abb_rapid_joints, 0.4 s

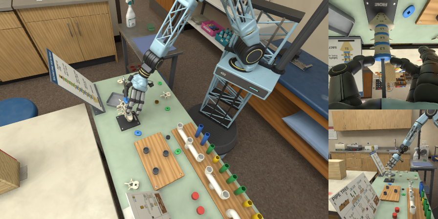R joints 42 35 10 115 -40 -7 -59, 702 -387 209, 56 -20 -80, 42 90 7, 37, tips 0 -33 157, 30 100 173, 0 27 161, -30 100 174. Torso joints 502. Base. Camera 1106 129 934, -53 -34 -78, -62 78 8
MoveAbsJ [42.2,35.1,9.6,115.2,-39.7,-6.8,-58.8], vmax, fine, tool0;
g_MoveTo 37.5;
Set_thumb [0.0,-33.3,157.5];
Set_index [30.3,100.4,173.1];
Set_middle [0.0,27.5,161.2];
Set_ring [-30.3,99.7,173.8];
Set_torso [501.9];
Set_base [0.0,0.0,0.0];

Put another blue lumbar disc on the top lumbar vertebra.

g_MoveTo 40.6;
Set_thumb [0.0,-35.5,157.7];
Set_index [30.3,100.1,173.3];
Set_middle [0.0,29.4,161.3];
Set_ring [-30.3,100.4,173.9];
